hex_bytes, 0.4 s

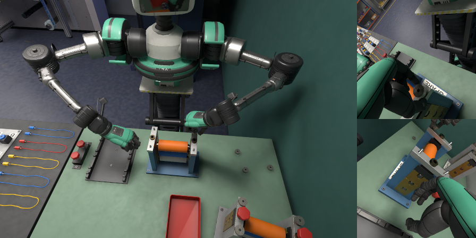R -203 677 400, -1 100 0, 100 1 -8, 34, tips 15 22 124, 24 71 125, 6 71 125, -10 40 66, -21 39 60. L 76 614 435, 0 100 1, 84 0 -54, 17, tips 15 -24 124, 15 -70 125, 7 -43 70, -10 -41 61, -22 -40 55. Base. Camera 849, 1 78 62, 100 -1 0

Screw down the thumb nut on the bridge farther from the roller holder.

800800800800800800A5080080080080080080080080080080080080080080080070C8027F67FE8067C2DFC7FC7D27FF80382B80180080381380080684B80B80783A800800800
